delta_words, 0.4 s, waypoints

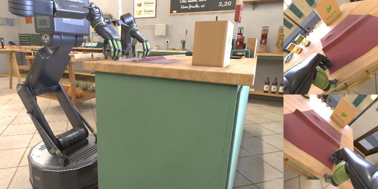R -142 52 998, -3 100 3, 87 4 -48, 45, tips 15 17 124, 21 76 125, 4 76 125, -12 78 121, -28 80 110. L -13 51 1223, -3 100 3, -88 -4 48, 44, tips 15 -17 124, 21 -75 125, 4 -75 125, -12 -76 121, -27 -78 109. Camera 948, 1 23 97, 100 -2 0

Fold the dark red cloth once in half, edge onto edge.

R left 1 down 2 tipaway 0 open 1t500500500i500501500m500500500r500500500l500500500 L down 1 tipaway 0 close 9t500495500i500503500m499501500r500504500l500504500
